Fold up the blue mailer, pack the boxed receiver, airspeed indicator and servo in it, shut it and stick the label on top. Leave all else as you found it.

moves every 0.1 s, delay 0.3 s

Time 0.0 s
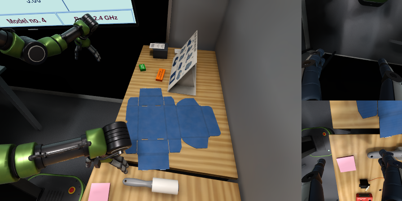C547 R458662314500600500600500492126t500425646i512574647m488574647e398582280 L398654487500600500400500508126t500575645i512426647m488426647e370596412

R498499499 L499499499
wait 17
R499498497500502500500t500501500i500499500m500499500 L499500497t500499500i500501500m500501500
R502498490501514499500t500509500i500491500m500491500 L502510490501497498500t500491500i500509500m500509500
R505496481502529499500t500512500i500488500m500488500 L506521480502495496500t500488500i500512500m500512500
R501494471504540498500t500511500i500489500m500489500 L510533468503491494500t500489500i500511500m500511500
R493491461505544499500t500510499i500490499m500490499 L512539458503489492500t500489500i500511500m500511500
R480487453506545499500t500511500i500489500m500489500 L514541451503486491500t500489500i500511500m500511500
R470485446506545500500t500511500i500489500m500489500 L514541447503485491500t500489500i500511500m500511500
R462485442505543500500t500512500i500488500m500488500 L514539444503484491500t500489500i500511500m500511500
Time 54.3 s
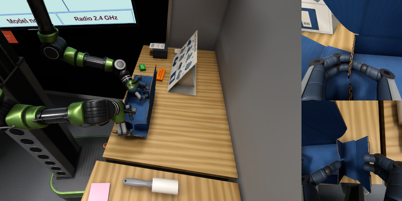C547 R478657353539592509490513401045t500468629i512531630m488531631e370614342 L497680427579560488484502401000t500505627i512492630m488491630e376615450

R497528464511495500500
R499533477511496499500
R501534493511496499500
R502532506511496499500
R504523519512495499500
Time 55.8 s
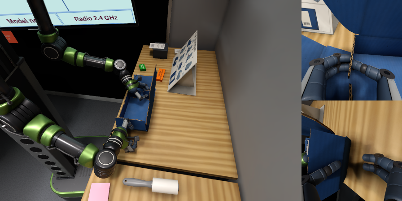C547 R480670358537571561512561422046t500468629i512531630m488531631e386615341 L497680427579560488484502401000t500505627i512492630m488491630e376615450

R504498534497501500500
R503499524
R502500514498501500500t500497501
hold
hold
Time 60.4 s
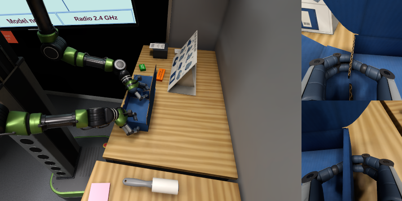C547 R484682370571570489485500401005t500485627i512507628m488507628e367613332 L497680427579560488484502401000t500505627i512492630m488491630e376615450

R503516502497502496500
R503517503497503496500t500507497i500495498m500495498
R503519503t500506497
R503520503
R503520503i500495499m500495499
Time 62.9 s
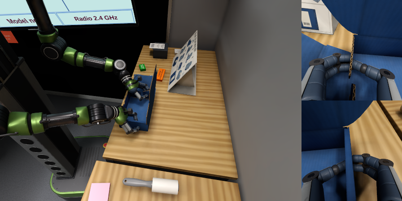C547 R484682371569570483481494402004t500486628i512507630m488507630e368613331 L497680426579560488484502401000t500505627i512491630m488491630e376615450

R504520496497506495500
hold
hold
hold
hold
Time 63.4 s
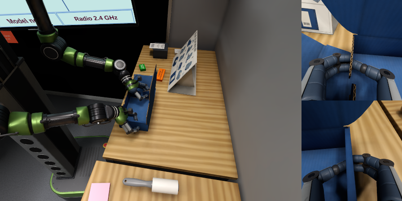C547 R484682371569570483481495402004t500486628i512508630m488508630e369613331 L497680426579560488484502401000t500505627i512491630m488491630e376615450

R503515496497505496500 L499504500499500498500t500488491i500512493m500511493
R502511497497503497500 L499502500500500499500t500496497i500504498m500504498
R502508498497502497500 L499500500t500501500i500499500m500499500
R501504499497501497500 L499497500500501500500t500502500i500498500m500498500
L497487500500501506500t500503500i500497500m500497500
L494476501501500514500t500504500i500496500m500496500
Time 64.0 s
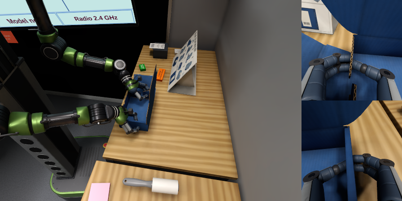C547 R484682371568571483481496402004t500487627i512508630m488508630e368613331 L497680426579561489485502401000t500506627i512491630m488491630e375615450

R500504499 L491467502502500519500t500514501i500488500m500488500
L489465503503499523500t500521502i500481500m500481500
L489465504503499524500t500519502
R500505499499500498500 L490466506503499524500t500512501
L492467515500500523500
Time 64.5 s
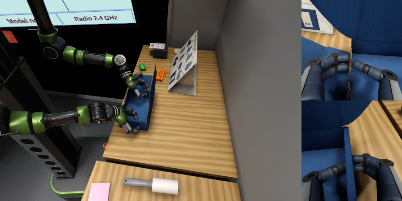C547 R484682371568571483481495402004t500486628i512507630m488507630e368613331 L495674426571570489483501401010t500512628i512485631m488485631e374615450

L496470527498501521500
L501477544493501517500t500501500
L507485557489502512500
L510491563487501508500
L511494562487501506500
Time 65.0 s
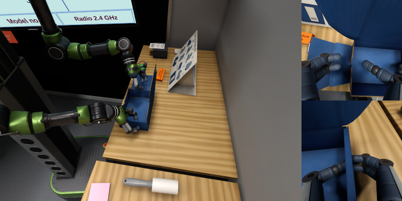C547 R484682371568571482481494402004t500485628i512507630m488507630e368613331 L491660432543590490484497401045t500531629i512469631m488469631e385616450

L508499552489501504500
L506505541492500502500
L505515533494499501500
L504524528495499500500
L503531522493499500500
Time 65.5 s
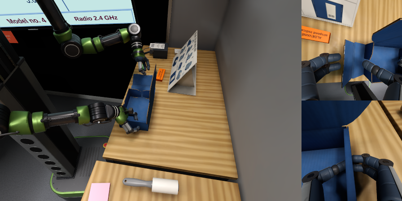C547 R484682371568571482481494402004t500485628i512507630m488507630e368613331 L494657455533591474483478404046t500532629i512469631m488469631e399614456

L502534515491500500500
L501534504490501501500
L500531493489502501500
L498523480488504500500
L497513470487506500500
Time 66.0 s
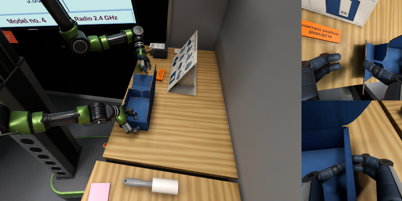C547 R484682371568571482481494402004t500485628i512507630m488507630e368613331 L496667465532588464484468407046t500532629i512469631m488469631e406612462

L496503462487508500500
L496496459487509501500
L496493459486510501500t500501501
L495492458486510501500
L496492459487509500500t500501500
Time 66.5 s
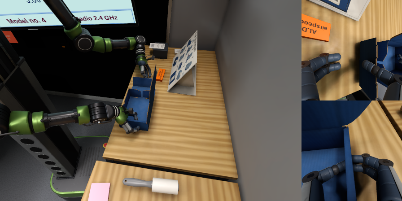C547 R484682371568571482481494402004t500485628i512507630m488507630e368613331 L495674457529581449479453414045t500531629i512469631m488469631e410611463

L495493460490508500500t500501500
L495493461494507500500
L494494461497506500500
L494495461500504500500
L494497464502503500500
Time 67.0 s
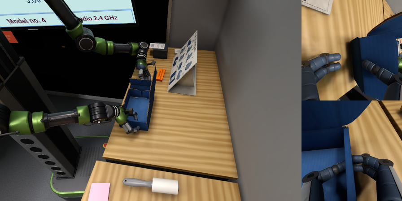C547 R484682371568571482481494402004t500485628i512507630m488507630e368613331 L493671440520570432469438427046t500532629i512469631m488469631e413610462

L495500474503501500500
L497500485t500502501
L499501494
hold
Rt500508495i500494497m500495497
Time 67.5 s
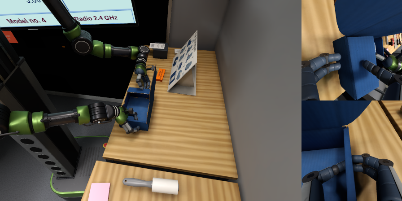C547 R484682371568571482481494402004t500485628i512507630m488507630e368613331 L491669426516570430465438430046t500532629i512469631m488469631e410612457

hold
L500503497504498497500t500492500i500505500m500505500
L499508495511494492500t500490500
L498513494518491487500t500495500i500505500m500505500
L498516496520489484500t500497500i500500501m500501500
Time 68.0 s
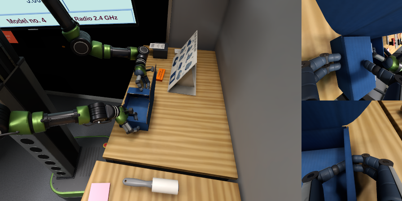C547 R484682371568571482481494402004t500485628i512507630m488507630e368613331 L491669425516570431465438429047t500533630i512469631m488469631e409612456

L499517497520488482500t500497498i500503499m500503499
L501516499518488481500
L502515501516488480500i500504498m500504499
L502513501513488480500t500498500i500502500
L501511502511490481500i500502500
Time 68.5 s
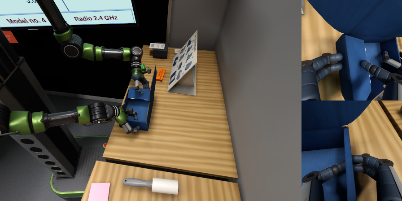C547 R484682371568571482481494402004t500485628i512507630m488507630e368613331 L491674424538579451466463414035t500526629i512473630m488473630e392615452

L501508502508492483500t500498500i500502500m500502500
L500506502505494486500t500497500i500503500m500502500
Lt500496500m500503500
Lt500495499i500503500m500503500
Lt500495498i500504499m500504499
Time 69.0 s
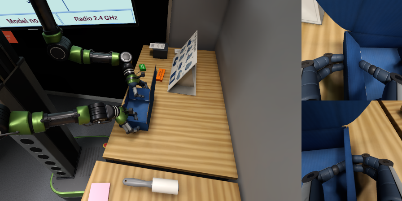C547 R484682371568571482481494402004t500485628i512507630m488507630e368613331 L492678425563572470472485405030t500523628i512476630m488477629e380615450

Lt500495498i500504499m500504499
Lt500494498i500505499m500505499
Lt500497500i500502500m500502500
Lt500499500i500501500
L501500499m500500501
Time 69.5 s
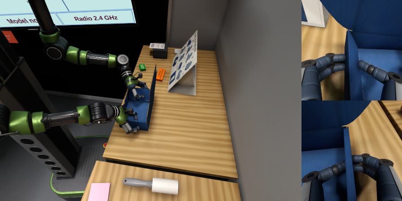C547 R484682371568571482481494402004t500485628i512507630m488507630e368613331 L492679425568568473473488404022t500519628i512480629m488480629e378615450

Lt500500501i500499500
hold
L501501499
hold
Lt500501500m500499500
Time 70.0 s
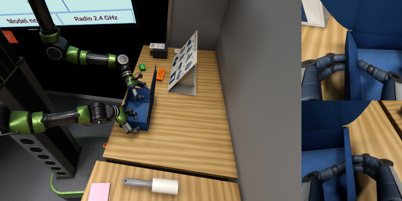C547 R484682371568571482481494402004t500485628i512507630m488507630e368613331 L492679425568568473473488404023t500520629i512479630m488480630e378615450

hold
Lt500500499m500501500
L501502500501500498500t500496498i500503500m500503499
L501502501501499496500t500492496i500505499m500506498
L501504502502498496500t500490495i500507498m500507497
L501504502502497498500
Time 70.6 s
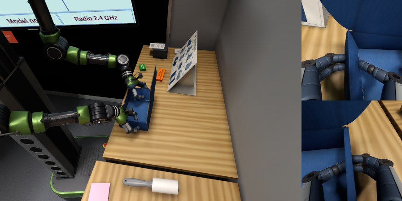C547 R484682371568571482481494402004t500485628i512507630m488507630e368613331 L493679425568568473473488404025t500521629i512479630m488479630e378615450

L501505502504496499500t500491496i500506498m500507498
L501507502504495499500
L501508502505494498500t500491496
L502509501505494498500t500491496
L502510501505494498500t500491496i500504499
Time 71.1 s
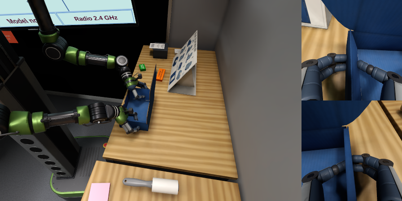C547 R484682371568571482481494402004t500485628i512507630m488507630e368613331 L493680426571567477476493403018t500518627i512483629m488483629e377615450

L502511501504494497500i500505498m500505498
L502511501504493497500t500492497m500505499
L502512501504493496500i500505499
L502512500504494496500t500494497m500504499
L502512500504495495500t500495498i500505499m500505499
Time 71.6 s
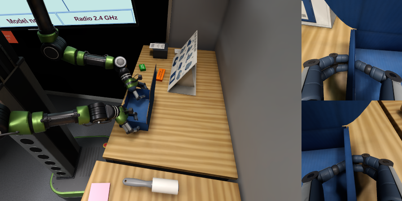C547 R484682371568571482481494402004t500485628i512507630m488507630e369613331 L493681427571569488484500401008t500512626i512487628m488487628e375615450

L502512499504496495500t500494498
L502513499503496495500
L502515498502496495500
L502516499
L502516499501498495500
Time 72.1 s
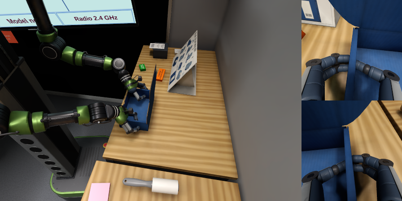C547 R484682371568571482481494402004t500485628i512507630m488507630e369613331 L493682428572570496489505401005t500511626i512489628m488489628e374615450

hold
L502514499500500496500m500505499
L501512500
Rm500496498
hold
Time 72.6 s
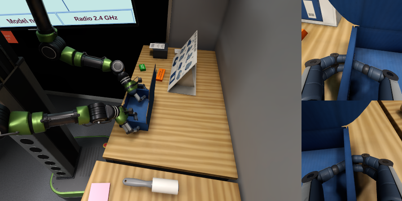C547 R484682371568571482480494402004t500485628i512506630m488506630e369613331 L494683427573569501494508401004t500509625i512488628m488488628e374615451

L501510500
L501506500499501499500
L501503500499502500500
L501501500499502502500
L501499500498503505500
L501499500498503508500
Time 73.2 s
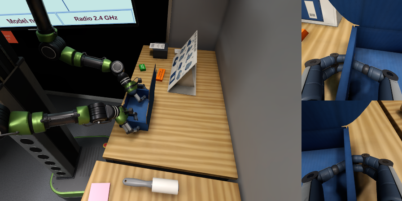C547 R484682371568571482480494402004t500485628i512507630m488506630e369613331 L494683427573568502495509401004t500509625i512487628m488487629e374615451

L501500500497504510500
L501500500497504510500
L501500500498503508500t500494497i500506498m500507496
L500500500499502506500
Lt500495498i500505499m500506497
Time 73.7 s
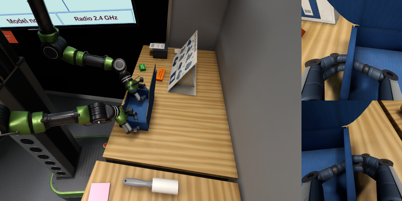C547 R484682371568571482480494402004t500485628i512507630m488507630e368613331 L494683427566575499491506401005t500509626i512488629m488488630e375615451

Lt500497499i500503500m500504498
hold
Lt500496498
R500504500t500506497i500496498m500497499 Lt500497499m500503498
R500503500500500498500t500502499i500498500m500499500 Lt500499500i500501500m500501500
R500501500500500499500t500499500i500501500m500501500 L501500500t500501500i500499500m500499500
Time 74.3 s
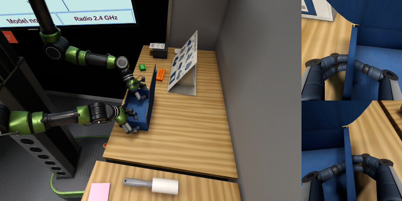C547 R484682371568571482480494402005t500485628i512507630m488507630e368613331 L493683427561579496488504401005t500510627i512488629m488488630e378615450

R500500500t500498500i500502500m500502500 Lt500502500i500498500m500498500
R500500500500500500500t500497500i500503500m500503500 Lt500503500i500497500m500497500
R499499500t500496500i500504500m500504500 L500499500t500504500i500496500m500496500
R499497500t500489501i500514500m500514500 L499497500t500512501i500491501m500492500
R497491500t500491501 L497490500t500511502i500493501m500493500
R496483501t500496501 L496483500
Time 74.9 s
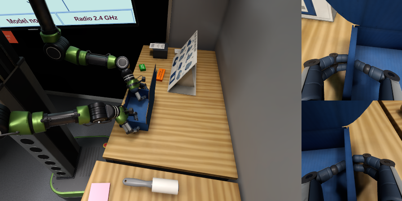C547 R484682371568572482480494402010t500482628i512509630m488509630e368613331 L494683427561579496488504401010t500513627i512485629m488485631e378615450

R494474501t500501501 L494475501t500503501
R493467501 L493469501
R491462499501499502500 L491464503499501500500
R490460497503499506500 L491461505498501501500
R490464494506498510500 L491463508497502503500
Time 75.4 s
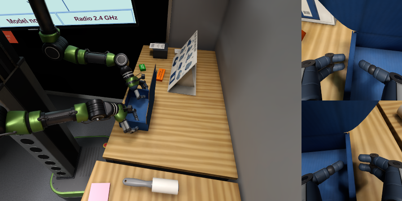C547 R483676371568571482481494402031t500475629i512523630m488522631e366612330 L493677427561579496488504401029t500524629i512478630m488478631e377615450

R492470493507497512500 L492467510497503504500
R494481494506497509500 L494479508
R497490497503498505500 L497489505
hold
hold
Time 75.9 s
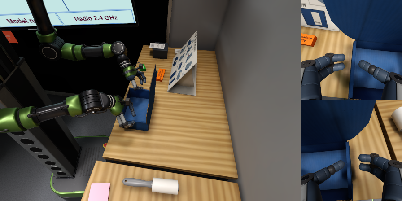C547 R480662370560579489483499401030t500476630i512523630m488523631e362611330 L489663430559581492485501401029t500524629i512478630m488478631e373615450

L499499500
hold
Lt500503503i500497503m500498502
Lt500514511i500487511m500487510
Lt500532517i500468517m500468516
Lt500542514i500461514m500460514
Lt500536506i500466506m500466506
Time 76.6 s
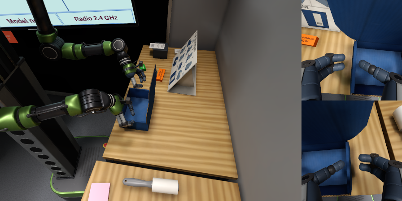C547 R479661369558581491484500401030t500476630i512523630m488523631e362611332 L489661431558581491485500401030t500524630i512477631m488477631e373615450

hold
Lt500509498i500488498m500488498
Lm500493499
hold
Rt500498502i500502502m500502502 Lt500501500i500498500
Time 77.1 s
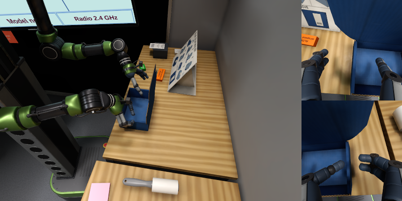C547 R479661369558581491484500401030t500476630i512523630m488523631e362611331 L489661431558581491485500401122t500572647i512433648m488433648e373615450

Rt500487511i500513511m500513511
Rt500469517i500531517m500531517
Rt500457514i500539514m500539514
Rt500464506i500534506m500534506
hold
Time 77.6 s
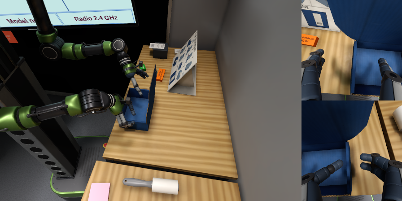C547 R479661369558581491484500401056t500463640i512536641m488536642e362611331 L489661431558581491485500401126t500575646i512426647m488426647e373615450

Rt500491498i500512499m500512499
Ri500506499m500506499
hold
R499492501500499501500 L500499508498495501500t500499500i500501500m500501500
R498478505500498502500 L500498523496486503500
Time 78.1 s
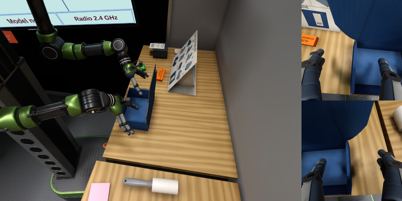C547 R479661369558581491484500401126t500426646i512573647m488573647e362611331 L489661431558581491485500401126t500575646i512426647m488426647e373615450

R498462509500496504500 L501498539494476506500
R498449513500495505500 L501500550493469508500
R497440515500494506500 L502503553494466509500
R497436516500494506500 L502508552494467508500
R496433516500493507500 L501509541496474507500
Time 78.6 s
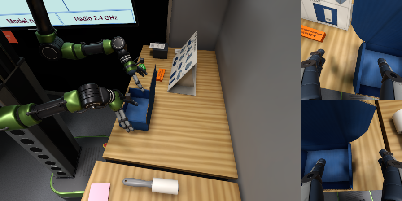C547 R479654371556582492487500401126t500425646i512574647m488574647e363611332 L490661439555583497501496400126t500574646i512427647m488427647e373615449

R496433517501493507500 L500506525498484504500
R496433517501493507500
R496434516500494506500 L499500503
R495438514500494506500
R495445513500495505500
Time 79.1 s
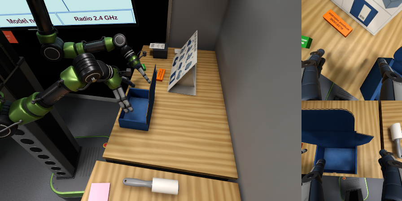C547 R478628378549587498497500400126t500425646i512574647m488574647e374614335 L491664456545589510538491408126t500574646i512427647m488427647e374615448

R496458510500496504500
R497475506
hold
R498496500
hold
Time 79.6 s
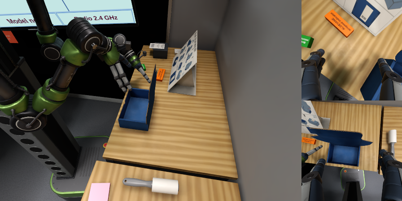C547 R477605384543590502504500400126t500425646i512574647m488574647e396615343 L491664456545589511539492408126t500574646i512427647m488427647e374615448

hold
hold
hold
B503502504
B514509515
L500500501 B526519529
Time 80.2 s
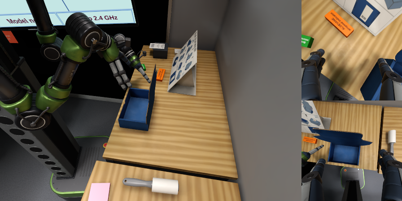C547 R476604384542591502504500400126t500425646i512574647m488574647e397615343 L490664456545589511539492408126t500574646i512427647m488427647e374615448

B534526537
B533526537
B526519528
B513509513
B510503502
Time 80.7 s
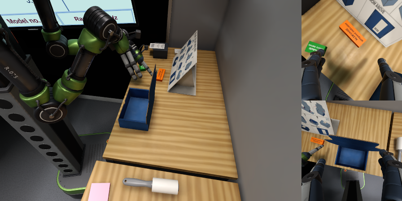C547 R487604401542590506513500401126t500425646i512574647m488574647e410615353 L495663475544588515546492412126t500574646i512427647m488427647e379615456

B518503499
B533507500
B543511500
B547512500
B544512501
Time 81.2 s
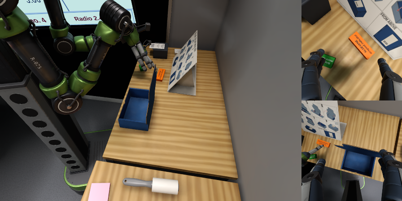C547 R493603410543590508516500401126t500425646i512574647m488574647e421615361 L499662485544588517549492413126t500574646i512427647m488427647e385615463

B534509501
B519505500
hold
hold
hold
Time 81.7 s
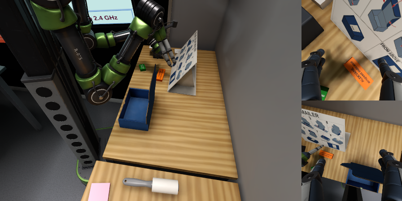C547 R520605424541591506516499401126t500425646i512574647m488574647e443615371 L524665497543589516550491414126t500574646i512427647m488427647e407615472

hold
hold
hold
hold
hold
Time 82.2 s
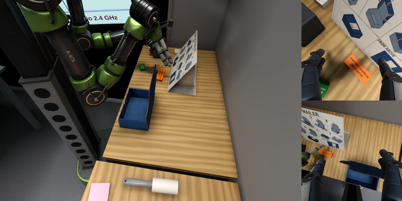C547 R516604421542590507517500401126t500425646i512574647m488574647e443615371 L521663494544588516550492414126t500574646i512427647m488427647e407615472

hold
hold
hold
hold
L508495510500496501500
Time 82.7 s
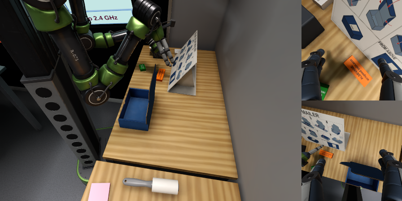C547 R517604421542590507516500401126t500425646i512574647m488574647e444615371 L522663495544589516550492414126t500574646i512427647m488427647e408615472

L515489521499492502500
L520483536499486503500
L519481548498483504500
L514482557498480504500
L507485563498479504500
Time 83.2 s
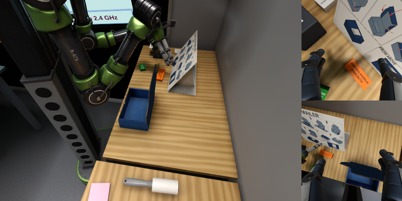C547 R517604422542591507516500401126t500425646i512574647m488574647e444615371 L525662499541589518554492416126t500574646i512427647m488427647e410615473

L501489566498478505500
L498492566499478505500
L502495564500476507500
L510498560501475509500
L524501550501475511500
